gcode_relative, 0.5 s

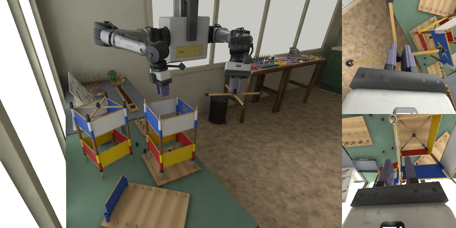R 521 -380 355, -1 11 -99, 99 11 0, 26. L 706 -143 391, 37 -29 -88, -62 -79 1, 14. Camera 1247 -675 676, -80 37 -48, 42 91 -1

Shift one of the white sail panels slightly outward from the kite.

T1 G91 G1 X-0.4 Y-1.8 Z-14.2 A-5.8 B-0.9 C-4.4 S26.5
T2 G91 G1 X0.4 Y2.1 Z0.0 A0.0 B0.0 C0.2 S0.0
